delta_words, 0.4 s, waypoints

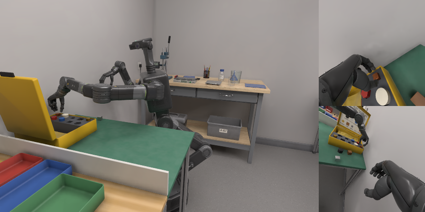R -431 325 1644, -14 96 -23, -72 -26 -64, 48, tips 15 15 124, 21 78 125, 4 79 125, -13 79 121, -27 81 109. L -655 412 1250, -5 100 1, 95 5 -31, 30, tips 15 -24 125, 24 -69 126, 6 -69 125, -10 -40 66, -21 -39 59. Base. Camera 1307, 1 29 96, 100 -2 0

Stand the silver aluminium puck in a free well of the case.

R right 0 open 1t500500500i500500500m500500500r500499500l500499501 L right 47 up 3 away 23 ccw 4 tipright 1 open 6t499503500i500496500m500496500r500500500l500500499 B500500500
